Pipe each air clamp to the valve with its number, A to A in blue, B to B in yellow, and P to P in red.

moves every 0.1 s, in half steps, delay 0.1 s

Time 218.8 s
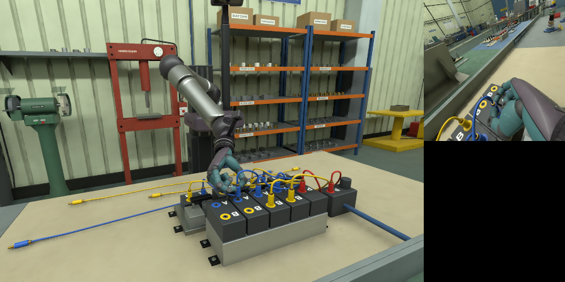C514 R514564376553560440422505437002t517535607i519558608m507545563r490544556l478542551e460482479

R503512507
R503514507
R503516505
R503518505
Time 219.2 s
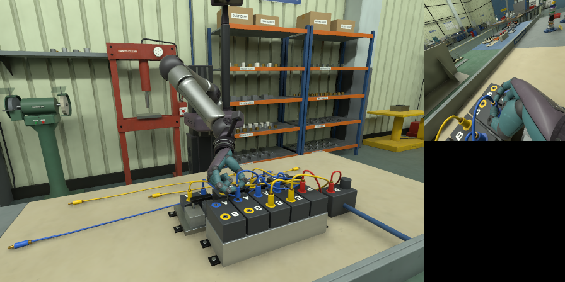C514 R514565376552560440422505437002t518536606i519559608m507545563r490544556l478542551e460483479

R504512503
R503510505t504528479i507470473
hold
hold
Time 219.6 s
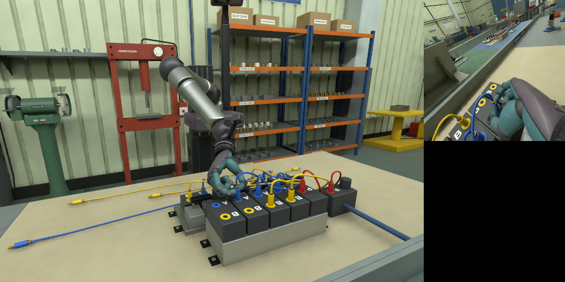C514 R514566376552560440422505437001t519537606i519560608m507545563r490544556l478542551e460484478

R503502505t501515491i503481489
R503498505t500499500i500499500
Rt500498500i500502500
R504496503500500500500t500496500i499505500
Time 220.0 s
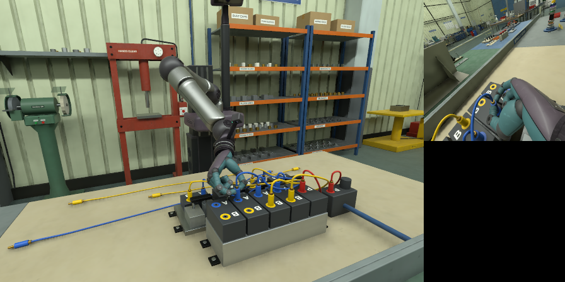C514 R514566376552561440422505437002t519536606i519560608m507545563r490544556l478542551e460483479

R502492502t500496500
R500484500498500502500
R498478500493500509500t499498500m500499504r500499502l500499501
R498474500485500516500i500499500m500499506r500498506l501498505
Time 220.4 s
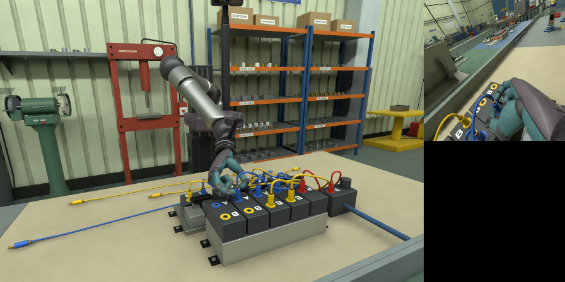C514 R514565376552561440422505437008t519532606i518564608m507545563r490544556l478542551e460482479

R500480500m500500506r500499504l501497505
R500486500491500509500m500500506r500498506l501499505
Rt499499501m500499505r500500503
Rm500499504r500500502l500500503
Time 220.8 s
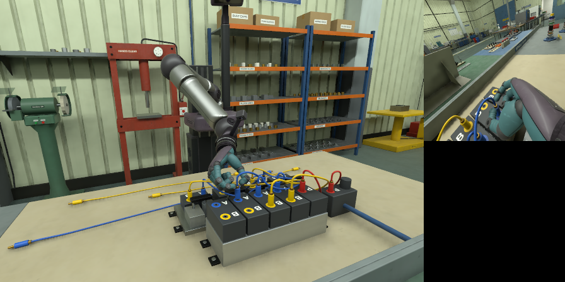C514 R514562376548560436422495437008t518531606i518563608m507544571r490541562l478539557e461482479

Rr500500502
Rr500499503
R500500502t500505500i500495500m500500501l501500501
R498500502
Ri500495500
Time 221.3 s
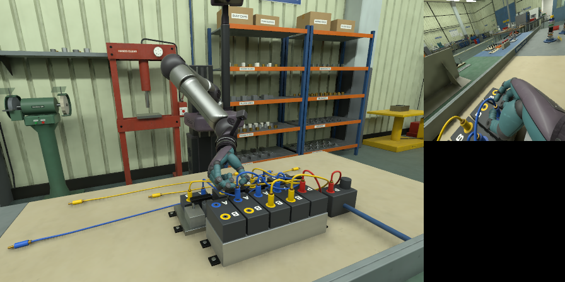C514 R514562376548560436422495437005t518533607i518561608m507543574r490540566l479539559e461482478

hold
R500500502t500501500
R500504502t500499500
R500510502t500502497i501495497m500500499r500500499l500500499
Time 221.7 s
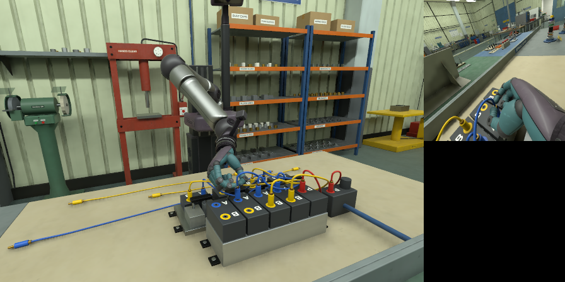C514 R514562376548560436422495437000t518536607i518558608m507543574r490540566l479539559e461482478

R501514504t500502500i500499500m499500500r500499500l500499500
R501520504t500503498i501496498m500500499r500500499
R503526505t499506497i501493496m500500497r500500497l500500498
R503532505t499509495i502490494l501500497
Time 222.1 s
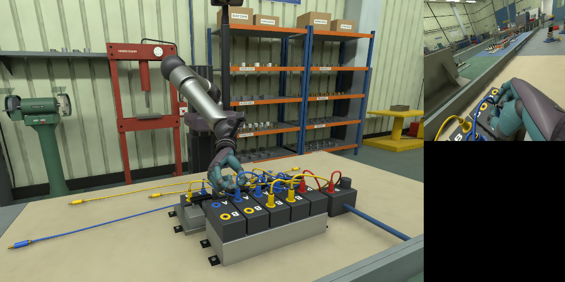C514 R514563376548560435422494437000t520537605i519556607m506543573r490540566l479538559e461483478

R505536505m500500497r500500497
R507538507t498511495i502489495m500500497r500500497l501501497
Rt498512495i502488495m500500497r500500497
Rt498513494m500500497r500500497l500500498
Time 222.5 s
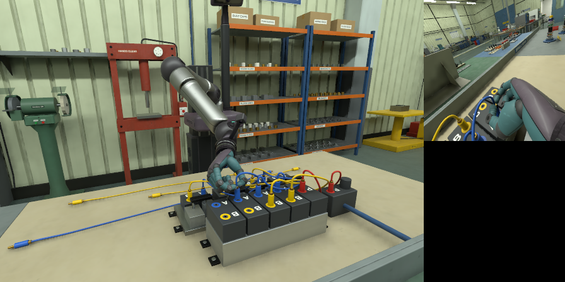C514 R514565376547559435422494437000t521537604i520556605m506543569r490540561l479539555e462485477

Rm500500497r500500497l500500498
R503530507504500499500t498512494m500500497l500500498
Rm500500497r500501498l500501498
hold
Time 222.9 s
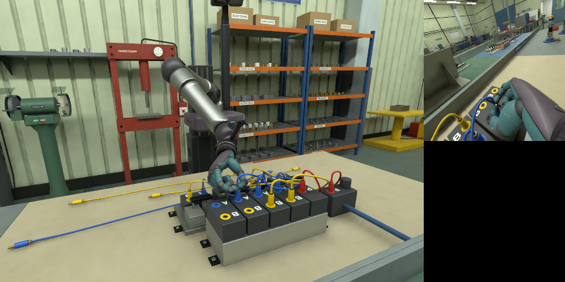C514 R514565375547559435422493438000t521537604i519556605m507543565r491540558l479540553e462485477

R503528507t498511495i502489496m500501498
R503518507t498507497i501493498m500500502r499500501l500500501
R503508507t497499501i500502501m500500506r499499504l501499505
R501500504t497493502i499508502r500499508l500499504
R501494504t496492502i498509502m500500505e493500503
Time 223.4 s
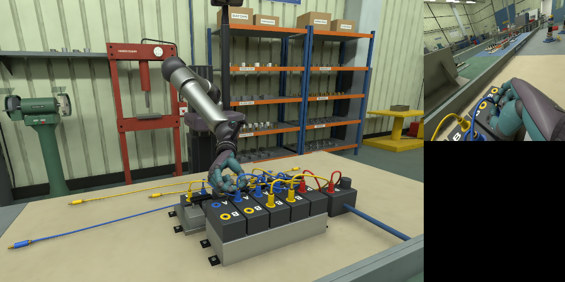C514 R514565376547560436422494438000t521537605i519557605m507543568r490540560l479539555e462484477

R500492502t496491503i498509503m500500506r500501503l500500502e493500503
R499486504t497493502i499504501r500501502
R492468511t500499500i500500501l500500502
R486448522i500499499r500500501l500500502
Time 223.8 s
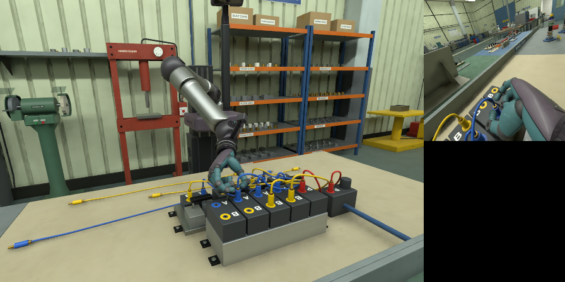C514 R514563376548560436422495437013t517527607i517566608m507543574r490540566l479539557e461482479

R487430546504504499500
R495424570510508498500i500499500
R509440584521516497500
R521462588529524494500e531422535
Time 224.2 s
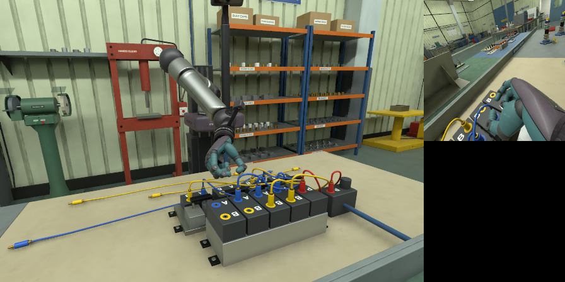C514 R512553384546562437420498440010t517529606i517565608m507543574r490540566l478539559e460469486

R533486586535528493500e541442521
R537502585537530494500e541460510
R542510583539530494500e540474502
R542514583539532494500e535486497
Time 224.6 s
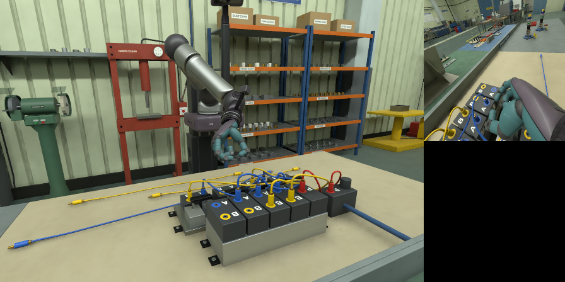C514 R517550398539572442412511454010t517529606i517565608m507543574r490540566l478539559e467460489

R544516582542532492500
R542516581542532492500
R544518580540530492500
R542518579539530494500
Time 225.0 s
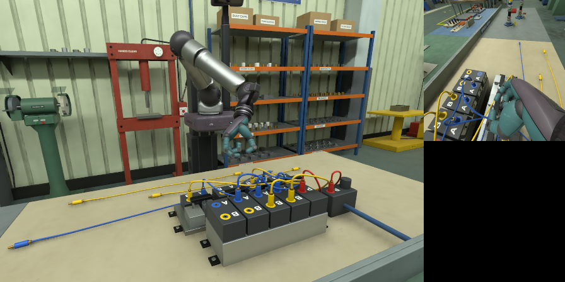C514 R523553411533582453406523475010t517529606i517565608m507543574r490540566l478539559e472459488

R544518578540530492500
R543516578540532492500
R542516579540532492500
R540516579539532494500
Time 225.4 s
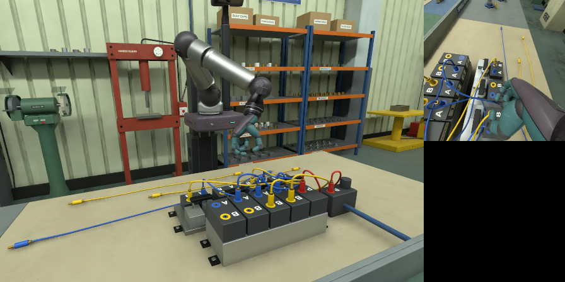C514 R530556425530590467405531498010t517529606i517565608m507543574r490540566l478539559e476462485

R541516577539530494500
R541516577540530492500
R541516577540530492500
R539518577538530492500
